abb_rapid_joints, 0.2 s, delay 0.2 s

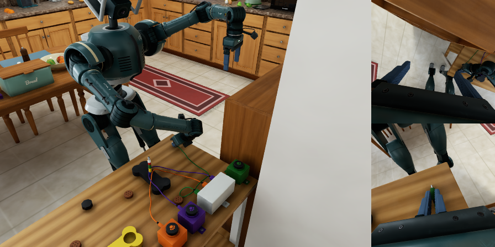R joints 72 18 -103 67 -62 83 -120, 388 -60 22, -61 19 -77, 30 95 0, 10. L joints 118 34 -104 76 -68 98 -139, 527 207 363, 0 0 -100, 0 -100 0, 110. Torso joints 388. Base. Camera 951 -886 820, -43 70 -56, 85 52 0
T_ROB_R: MoveAbsJ [72.0,18.1,-103.2,67.2,-62.4,83.4,-119.6], vmax, fine, tool0;
T_ROB_R: g_MoveTo 10.1;
T_ROB_L: MoveAbsJ [117.8,34.0,-103.9,75.9,-68.3,97.7,-139.3], vmax, fine, tool0;
T_ROB_L: g_MoveTo 110.0;
Set_torso [388.2];
Set_base [0.0,0.0,0.0];

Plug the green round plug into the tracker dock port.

T_ROB_R: MoveAbsJ [79.5,28.9,-101.6,89.0,-57.8,73.0,-96.4], vmax, fine, tool0;
T_ROB_R: g_MoveTo 0.0;
T_ROB_L: MoveAbsJ [117.9,34.0,-103.9,75.9,-68.3,97.8,-139.3], vmax, fine, tool0;
Set_base [0.2,-0.1,0.0];
